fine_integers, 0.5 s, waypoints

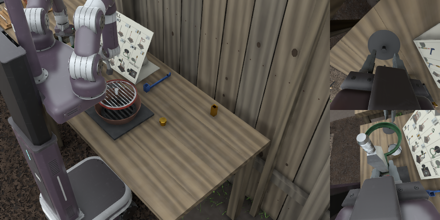R 277 140 248, 0 74 -67, 100 0 -1, 24. L 343 540 79, 0 -1 -100, 70 -72 0, 50. Base. Camera -441 -1177 1427, 46 51 -73, 74 -67 0
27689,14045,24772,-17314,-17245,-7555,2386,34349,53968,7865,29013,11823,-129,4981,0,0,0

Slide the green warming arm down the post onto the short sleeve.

27642,13861,23695,-17310,-17243,-7543,0,34300,53918,7923,29015,11830,-106,4981,11,-2,-1
